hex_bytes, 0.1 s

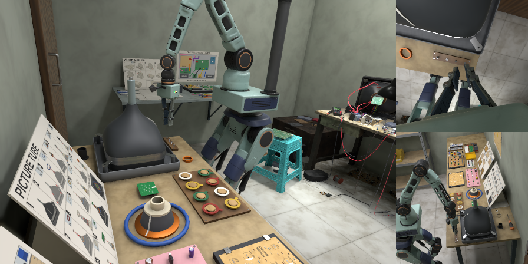R -124 379 1174, 1 100 0, -79 1 61, 18. Base. Camera 480, 2 34 94, 100 -6 0

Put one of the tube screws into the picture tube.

7CF8188538047FA7E0DE4800800800
